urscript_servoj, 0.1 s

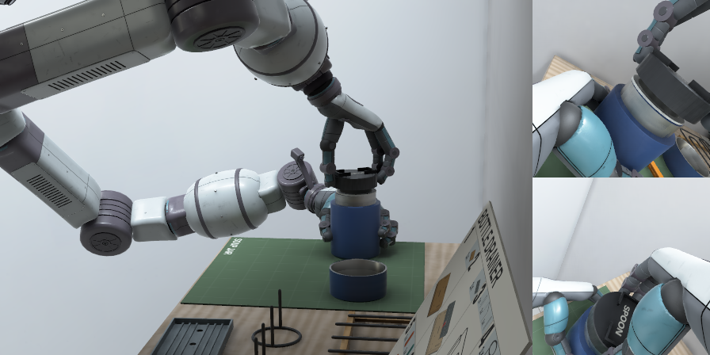R joints 141 20 -114 94 -107 56 -108, 817 84 158, 0 0 -100, 98 21 0, 78, tips 21 7 153, 30 106 154, 6 105 154. L joints 62 29 -23 85 96 -54 19, 815 75 41, -21 -92 -33, -97 23 -2, 84, tips 25 -6 153, 32 -109 154, 7 -112 154. Torso joints 398. Base. Camera 419 -1517 505, 14 97 -21, 99 -15 -2
servoj([2.4574, 0.3439, -1.9825, 1.6421, -1.8710, 0.9808, -1.8921]) # right
rq_move(88) # right
set_thumb([0.021, 0.007, 0.153]) # right
set_index([0.030, 0.106, 0.154]) # right
set_middle([0.006, 0.105, 0.154]) # right
servoj([1.0849, 0.4996, -0.4048, 1.4887, 1.6714, -0.9477, 0.3295]) # left
rq_move(75) # left
set_thumb([0.025, -0.006, 0.153]) # left
set_index([0.032, -0.109, 0.154]) # left
set_middle([0.007, -0.112, 0.154]) # left
set_torso([0.398])
set_base([0.000, 0.000, 0.0000])

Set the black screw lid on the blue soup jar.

servoj([2.4396, 0.3397, -1.9890, 1.6356, -1.8898, 0.9712, -1.8835]) # right
rq_move(120) # right
set_thumb([0.023, 0.048, 0.147]) # right
set_index([0.029, 0.078, 0.151]) # right
set_middle([0.006, 0.093, 0.152]) # right
servoj([1.0807, 0.4959, -0.4079, 1.4800, 1.6701, -0.9480, 0.3257]) # left
rq_move(107) # left
set_thumb([0.022, -0.046, 0.148]) # left
set_index([0.030, -0.082, 0.152]) # left
set_middle([0.006, -0.096, 0.152]) # left
set_base([0.000, 0.000, 0.0001])
